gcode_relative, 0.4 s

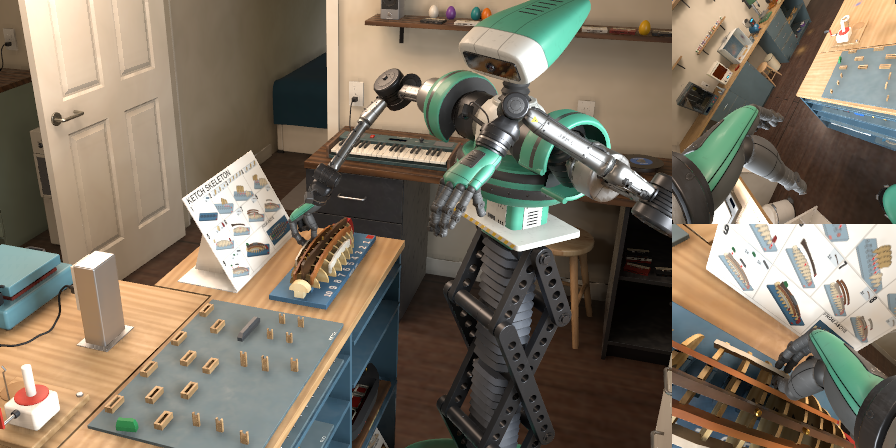R 337 -474 75, -14 16 -98, 66 -72 -21, 10, tips 16 29 125, 22 53 123, 3 55 123, -10 40 66, -22 39 59. L 370 335 486, -1 0 -100, -99 -16 1, 96, tips 15 12 123, 21 -106 124, 4 -106 125, -12 -107 122, -28 -104 102. Base. Camera 1125 1424 1074, -38 -82 -42, -91 42 -1

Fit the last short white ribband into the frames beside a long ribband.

T1 G91 G1 X0.0 Y0.0 Z0.0 A0.0 B0.0 C0.0 S5.0
T1 M100 (thumb) 0.2 2.4 0.6
T1 M100 (index) -0.1 -0.3 0.9
